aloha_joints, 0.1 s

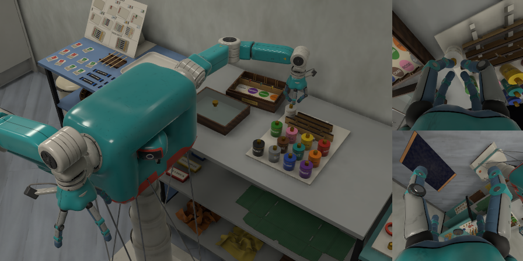R joints 9 147 3 85 -34 102 92, 309 -459 1306, 0 0 -100, 0 100 0, 126, tips 0 -73 123, 72 0 123, 0 72 123, -72 0 123. L joints -22 77 26 86 -101 93 6, 258 693 911, 0 0 -100, 93 36 0, 21, tips 0 17 123, 17 0 123, 0 -17 123, -17 0 123. Torso joints 453. Base. Camera 916 -810 2109, -48 59 -65, 80 60 -3
[-0.376, 1.349, 0.448, 1.506, -1.760, 1.619, 0.106, 0.16, 0.000, 0.017, 0.123, 0.017, 0.000, 0.123, 0.000, -0.017, 0.123, -0.017, 0.000, 0.123, 0.150, 2.558, 0.046, 1.486, -0.585, 1.789, 1.607, 1.00, 0.000, -0.073, 0.123, 0.072, 0.000, 0.123, 0.000, 0.072, 0.123, -0.072, 0.000, 0.123, 0.453, 0.000, 0.000, 0.000]

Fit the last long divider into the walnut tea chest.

[-0.206, 1.370, 0.295, 1.490, -1.766, 1.627, 0.340, 0.17, 0.000, 0.017, 0.123, 0.017, 0.000, 0.123, 0.000, -0.018, 0.123, -0.017, 0.000, 0.123, 0.149, 2.558, 0.046, 1.486, -0.585, 1.789, 1.607, 1.00, 0.000, -0.073, 0.123, 0.072, 0.000, 0.123, 0.000, 0.072, 0.123, -0.072, 0.000, 0.123, 0.453, 0.000, 0.000, 0.000]
